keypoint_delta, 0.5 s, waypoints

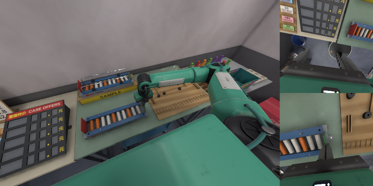R 23 545 358, 0 100 0, 93 0 36, 3. L -494 303 45, 0 100 0, 93 0 38, 110. Base. Head -22 50. Camera 1476, 0 77 64, 100 0 0

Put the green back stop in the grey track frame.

R501503500504501504496501501 L500500500 B500500500 E500500
